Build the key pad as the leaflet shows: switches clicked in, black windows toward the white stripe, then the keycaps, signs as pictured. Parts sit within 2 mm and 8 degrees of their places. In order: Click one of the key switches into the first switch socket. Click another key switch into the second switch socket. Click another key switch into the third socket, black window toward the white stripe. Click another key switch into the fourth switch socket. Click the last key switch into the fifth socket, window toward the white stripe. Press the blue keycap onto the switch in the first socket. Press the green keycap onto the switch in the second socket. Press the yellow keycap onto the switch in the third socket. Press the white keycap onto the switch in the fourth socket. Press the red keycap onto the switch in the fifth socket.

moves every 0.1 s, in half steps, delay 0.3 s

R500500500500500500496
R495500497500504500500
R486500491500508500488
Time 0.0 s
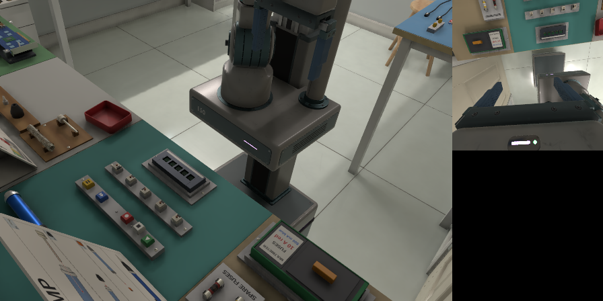C543 R531579392500600500430500572110e525521481

R467504478500518500500
R448508466500530500481
R431520452500544500500
R418534444500554500482
R416550441500560500500
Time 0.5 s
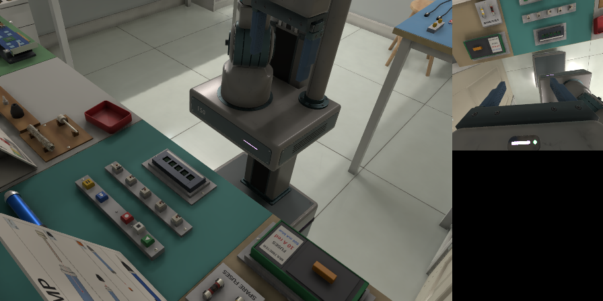C543 R526579390500600500437500577079e525521479

R418564444499560501482
R426576450499560501500
R432584453499560501483
R439592458500560500500
R444598461499560501500
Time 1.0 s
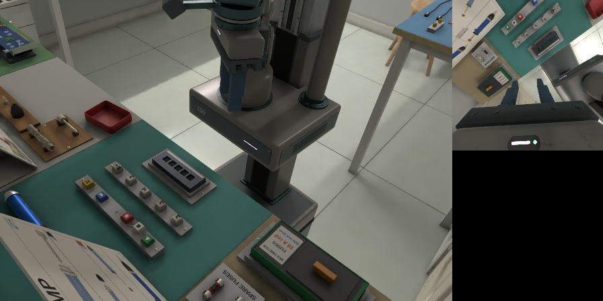C543 R507591376500600500480500598039e522524464

R450602467499560501500
R458606471499560501500
R466600477500556500500
R476590482499548501500
R484566488499536501500
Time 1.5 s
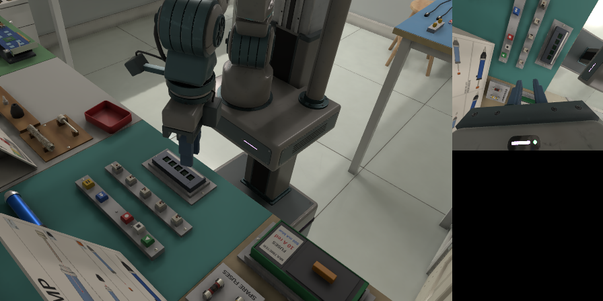C543 R492615366500600500532499595022e517529448

R492544494499524501500
R496524498500512500500
R500514500
R500508500
R500504500
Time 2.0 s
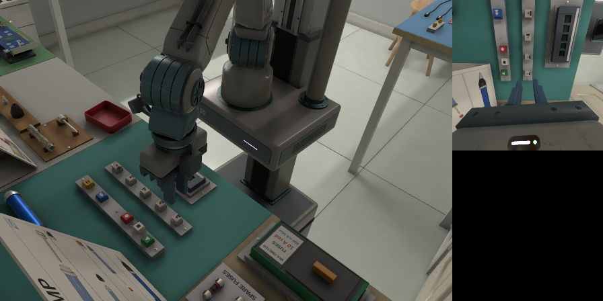C543 R487633362500600501562500579022e515535437

hold
hold
R500518500497502500500
R500536500
R501548499500500500500
R501544499
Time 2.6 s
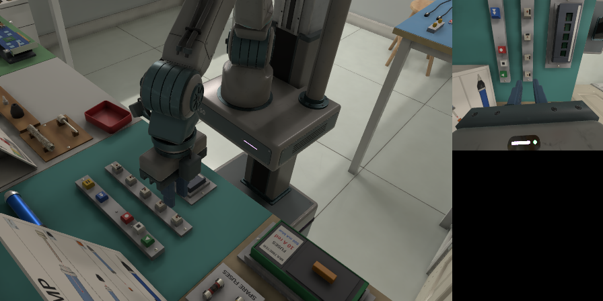C543 R487634362500600500562500578022e515535436

R503532500
R500520500
R500510500
R500506500
hold
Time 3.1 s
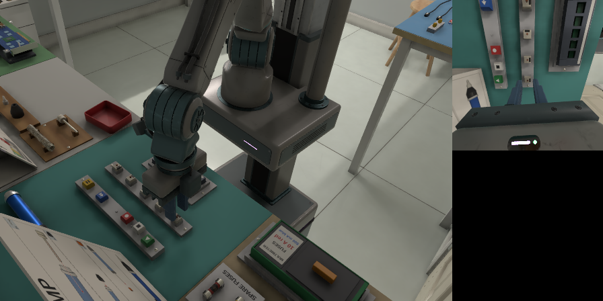C543 R488644362500600500563500578022e514538432

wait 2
R500506500
R500512500
R500516500
R500514500
R500510500
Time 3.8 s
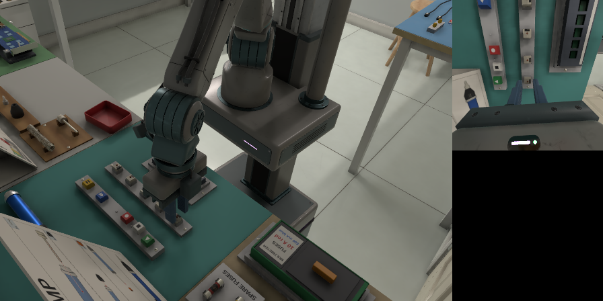C543 R488646362500600500563500578022e514538432

R500506500
hold
hold
R499500501500500500491
hold
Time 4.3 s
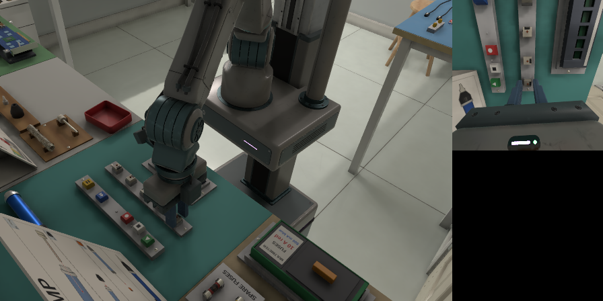C543 R488649362500600500563500578022e514539430

hold
hold
R500500500500506500493
R500498500500510500493
R500496500500508500493
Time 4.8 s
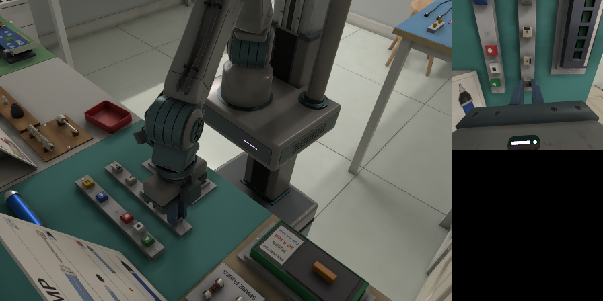C543 R488649362500600500563500578014e514539430

R500494500
R500492500
R500490500
R500486500
R500484503
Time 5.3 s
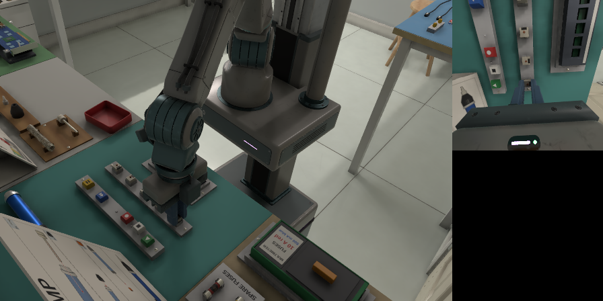C543 R488648362500600500566500575013e514539430

R502478514
R505474533
R511474560500502500500
R514482582
R517492592500504500500
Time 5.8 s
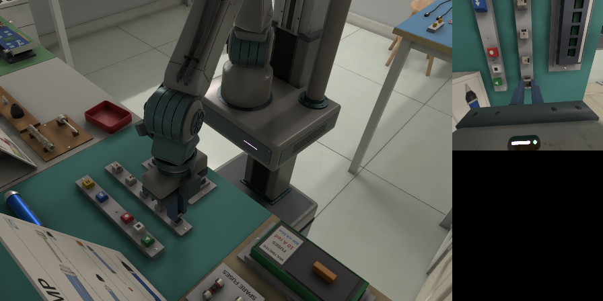C543 R488645363500600500566500575013e514538432

R517498592
R514508573
R510512550
R504516523
R502512509
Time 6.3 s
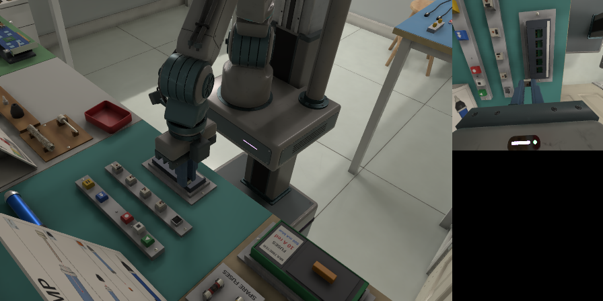C543 R491641382500600499568501573013e517529448

R500508500
R500504500
R500502500
R500502500
hold
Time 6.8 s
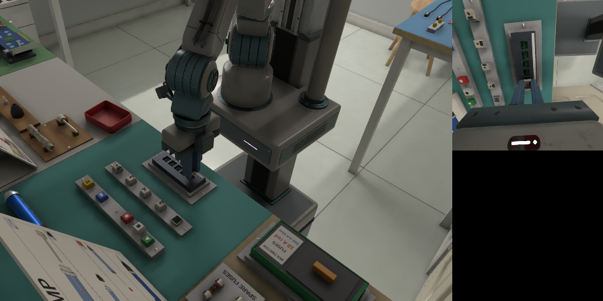C543 R492643389500600500568500573013e518528451

hold
hold
R499502499
R499504499
R499508499
R500508500
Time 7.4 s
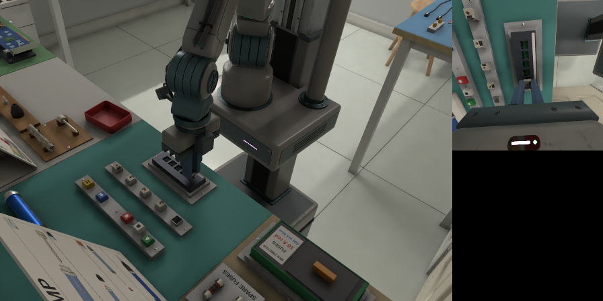C543 R492644389500600500568500574013e518528451

R500510500
R500510500
R500514500
R500516500
R500520500
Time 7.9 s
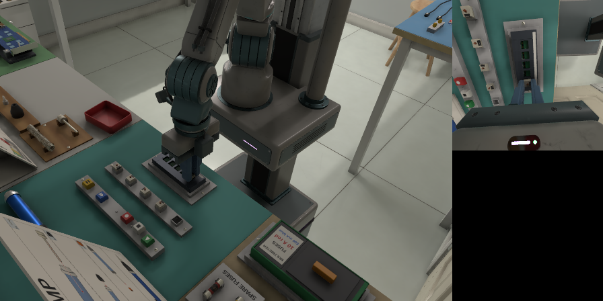C543 R492646388500600500568500573013e517528450

R500524500
hold
hold
R500514500
R500504500
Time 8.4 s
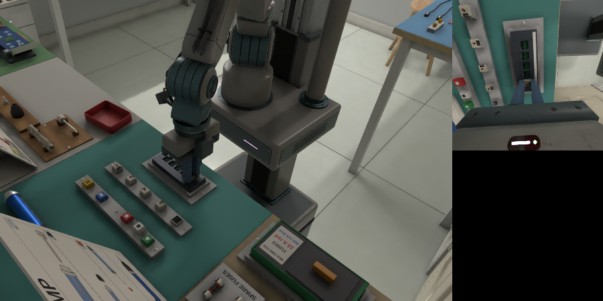C543 R492647389500600499568501573013e517529449

R500498500
R500494500
hold
hold
R500496500
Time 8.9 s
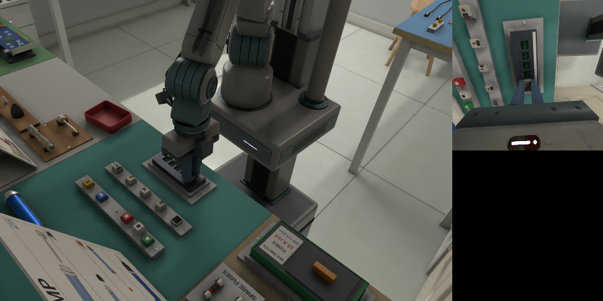C543 R492647389500600500568500573013e517529449

hold
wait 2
R500502500500502500500
R500506500500502500510
R500506500500500500509
hold
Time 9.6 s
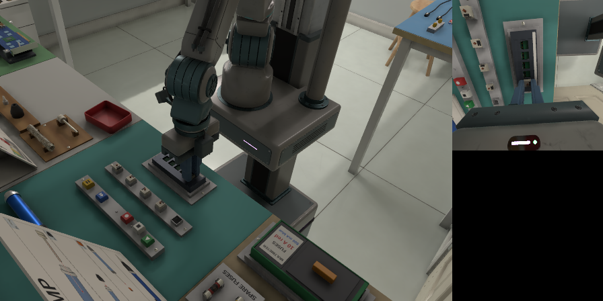C543 R492646389500600500568500573013e517528450

hold
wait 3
R500496500
R500492500
R500486500
R495482494
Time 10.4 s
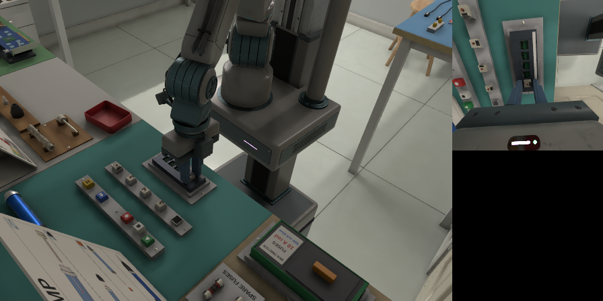C543 R492647389500600500568500573022e517529449

R472476466500496500500
R449476433500492500500
R434492414500490500500
R437512417500490500500
R458520446
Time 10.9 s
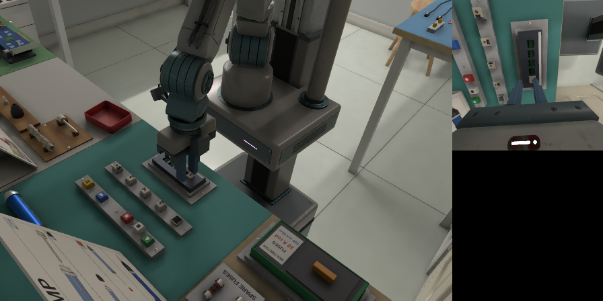C543 R490643386500600499567500574022e517528449

R483516478
R499508499
R501504501
R500504500
hold
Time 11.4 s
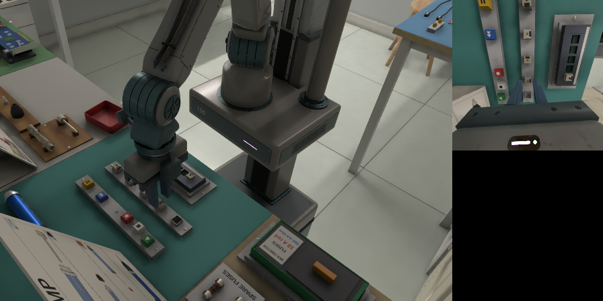C543 R479645370500600500563500578022e511536436

hold
R500506500
R500512500
R500516500
R500514500
R500510500
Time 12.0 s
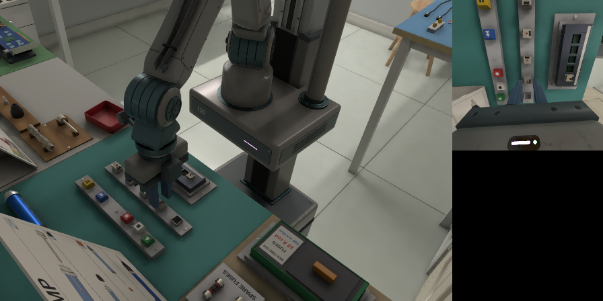C543 R479645370500600499563500578022e511536436

R500508500
hold
hold
hold
R500498500500498500491
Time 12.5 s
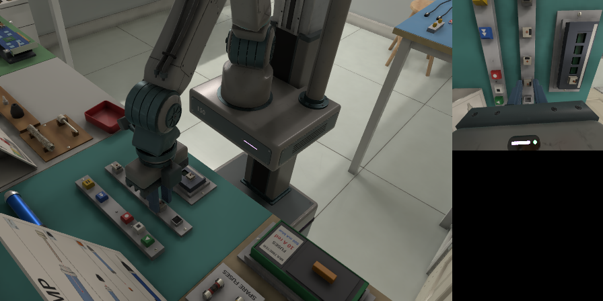C543 R479649370500600499563500578022e510537434

hold
hold
hold
hold
hold
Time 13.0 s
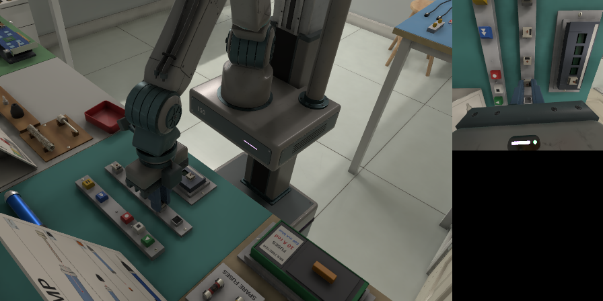C543 R479649370500600500562500578014e510537434

R499500501500506500493
R499500501500510500493
R500498500500508500493
R500496500
R500492500
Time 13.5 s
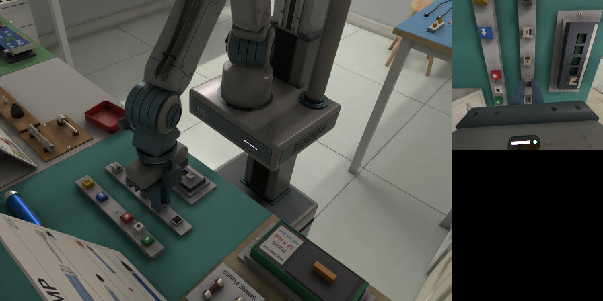C543 R479649370500600500563500577014e510537434

R500490500
R500486500
R504482507
R519472542500502500500
R539466580500504500500
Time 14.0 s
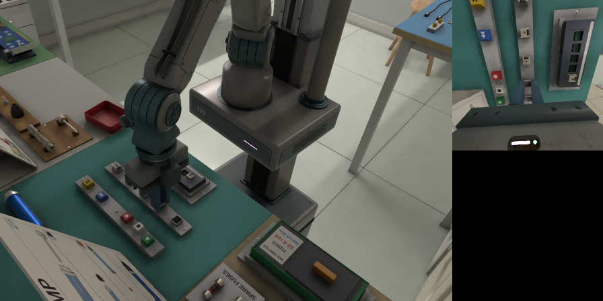C543 R479647370500600500566500575013e511537435

R549478604500504500500
R548500599503504500500
R530514564
R513512526
R500508503500500500500
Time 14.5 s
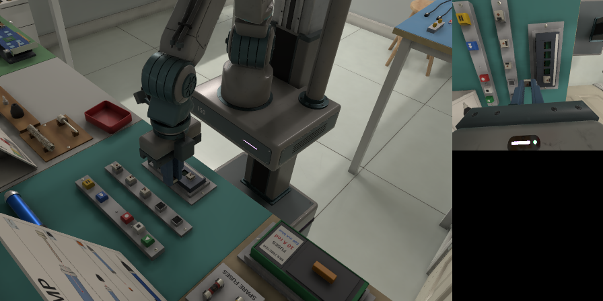C543 R485641383500600499567501574013e515529448

R499506499
hold
hold
hold
R500502500
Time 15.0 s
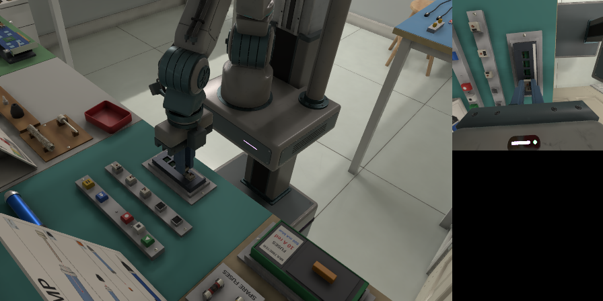C543 R489644392500600500568500573013e517527453

R500504500
R500508500
R500508500
R500510500
R500510500
R500512500
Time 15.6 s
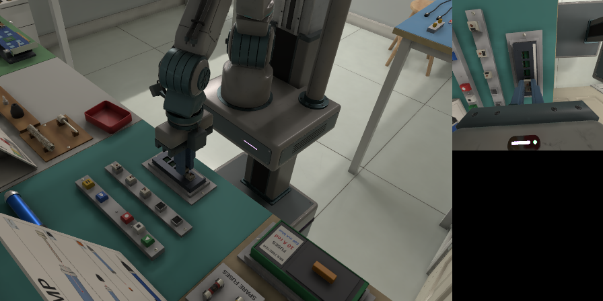C543 R489645392500600500568500573013e517527452

R500516500
R500518500
R500522500
R500522500
hold
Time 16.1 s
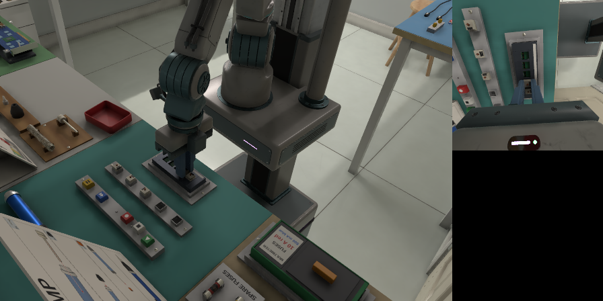C543 R489647392500600500568501573013e516528451

hold
R500512500
R500504500
R500498500
R500494500
hold
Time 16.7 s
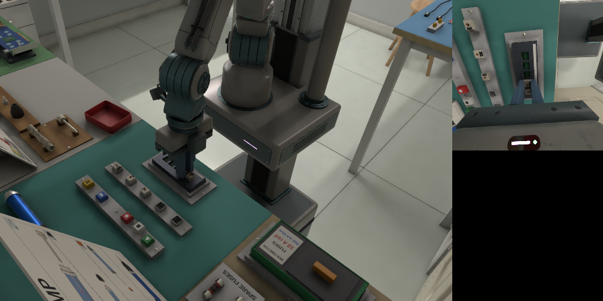C543 R489647392500600500568500573013e516528450

R500494500
hold
hold
hold
R500502500
R500506500500500500510
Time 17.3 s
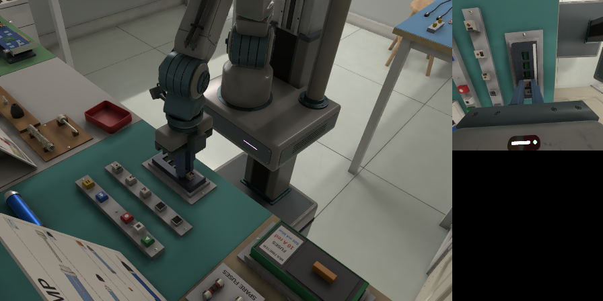C543 R489646392500600500568500573013e517528451

R500506500500500500509
hold
hold
R500500500
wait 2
R500496500
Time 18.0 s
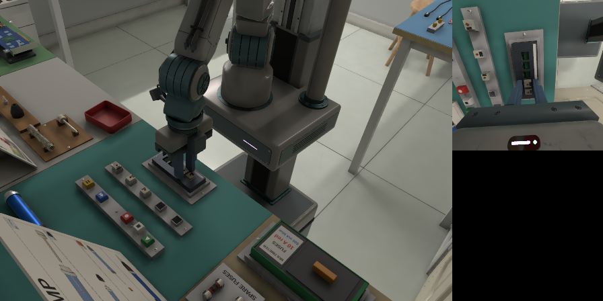C543 R489647392500600500568500573022e516528450

R500490500
R500484500
R500482500500496500500
R495482497500484500500
R486484491500468500500
R474486483500440500500
R464490478500416500500
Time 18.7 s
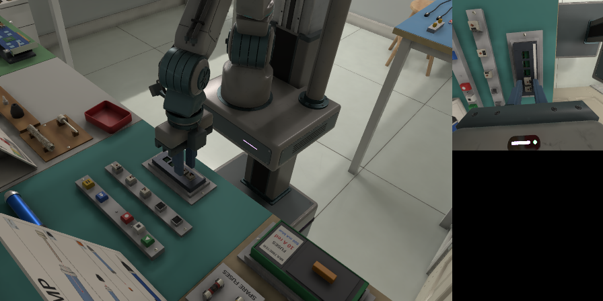C543 R489644392500600500567500574022e517527452

R460494474500404500500
R460496474500402500500
R460498474501402501500
R460502474501400501500
R459504472500400500500
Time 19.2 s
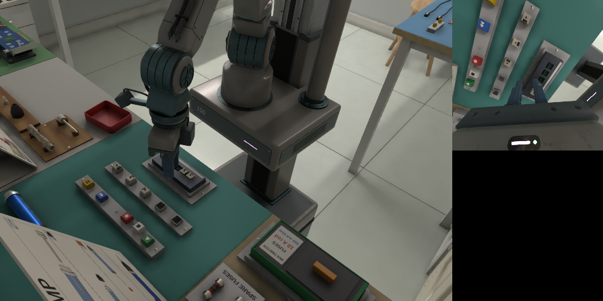C543 R481641386500600499511501599022e513528451

R462508475500404500500
R470510481500426500500
R480514486500450500500
R491514492500474500500
R496512496
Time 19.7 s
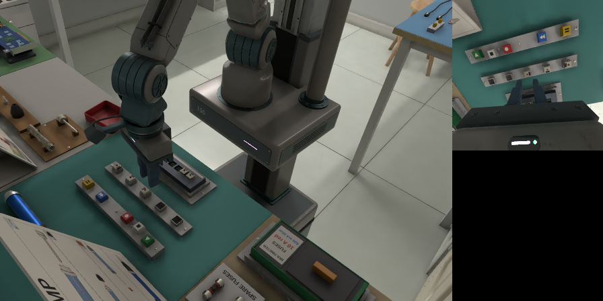C543 R472642380500600500433500574022e504532446

R500508500
R500506503
hold
R500502500
hold
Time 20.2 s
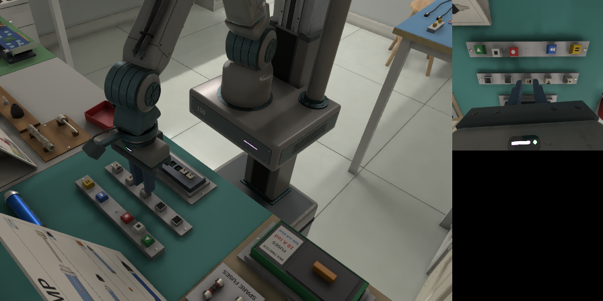C543 R470645378500600500422500562022e501534443

hold
hold
R500506500
R500512500
R500516500
R500514500
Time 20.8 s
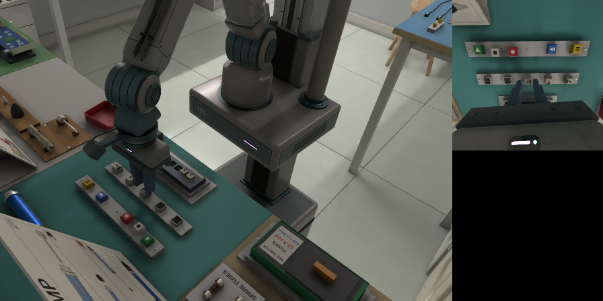C543 R470645378500600500422500562022e501534443

R500510500
hold
R500502500
R501500501500500500491
hold
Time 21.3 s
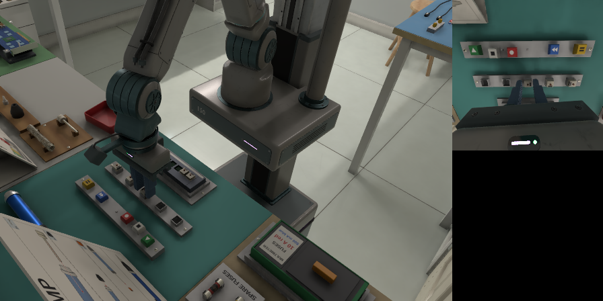C543 R470648378500600500422500562022e500535442

hold
hold
hold
hold
R500500500500504500493
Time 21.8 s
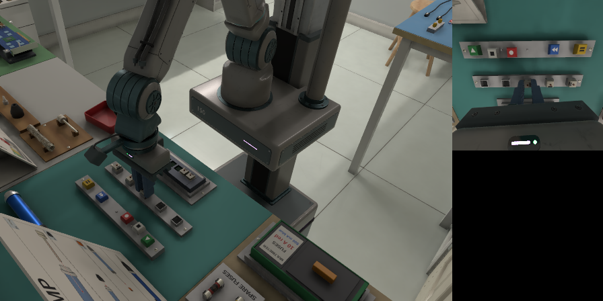C543 R470649378500600500422500563014e500535442

R500500500500510500493
R500498500500508500493
R500496500
R500492500
R500488500
R500480500
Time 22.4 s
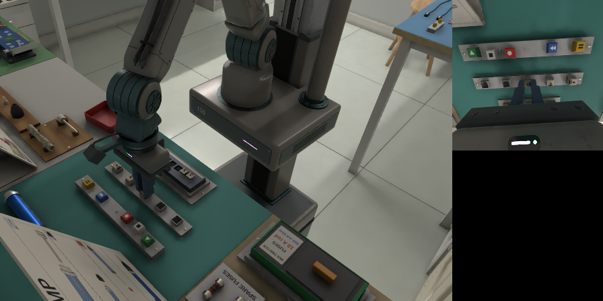C543 R470649379500600500425500566013e500535442

R503476500500502503500
R507478505501514501495
R507486507500520500500
hold
R500498503500504500500
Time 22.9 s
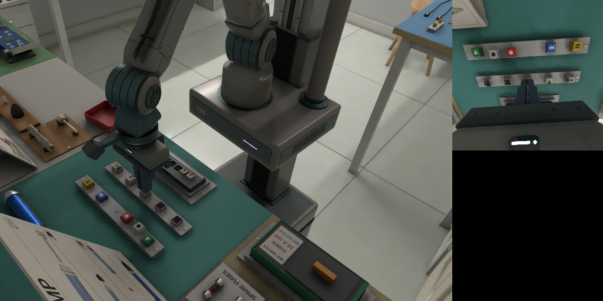C543 R470645379500600500425500567003e501534443

hold
hold
R499498499500492500522
R497498497500484500500
R495498497500480500500
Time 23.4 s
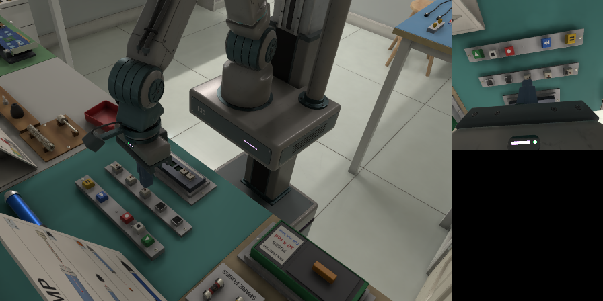C543 R471644379500600500432500573000e503533444

R496500498500480500500
R499506499
R499510499
R500510500
hold
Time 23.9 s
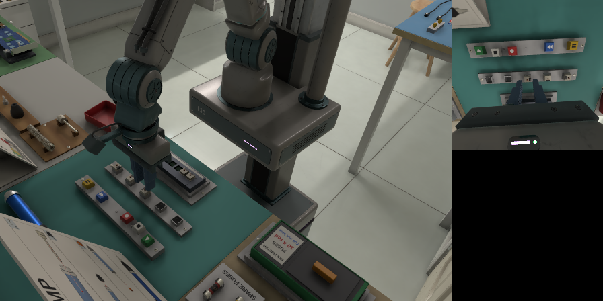C543 R470643379500600500423500564022e502534444

R500502500
hold
hold
hold
R501506501500498500500
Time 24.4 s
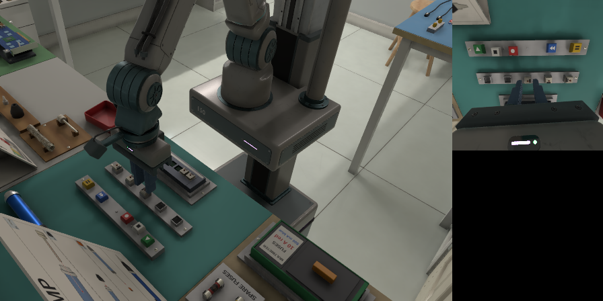C543 R470645379500600500422500563022e501534443

R501514501
R499518501
R499516501
R500510500
R500506500
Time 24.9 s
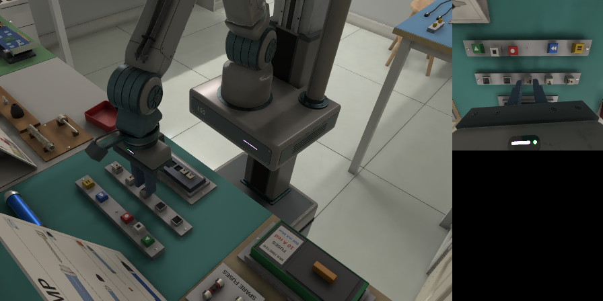C543 R470647379500600500422500562022e501535443

hold
hold
R500500500500500500491
hold
hold
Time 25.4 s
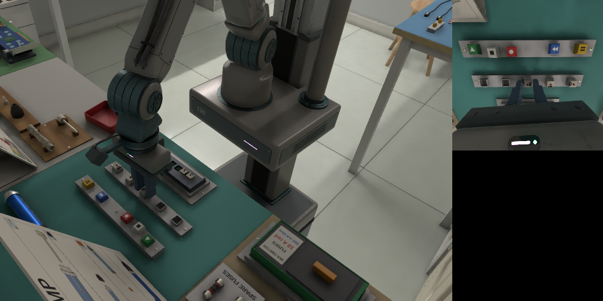C543 R470649379500600500422500562022e500535442

hold
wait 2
R500500500500508500493
R500500500500514500493
R500500500500512500493
R501500501500506500493
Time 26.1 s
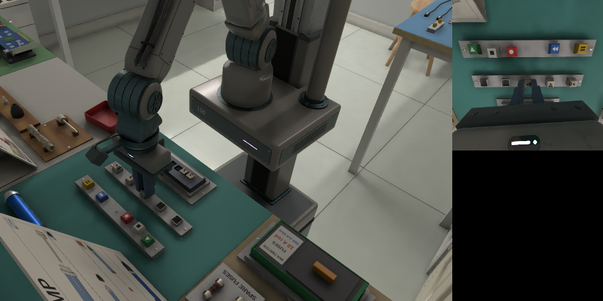C543 R470649379500600500422500562015e500535442

R501500501500502500493
R500498500500500500493
hold
hold
R500498500
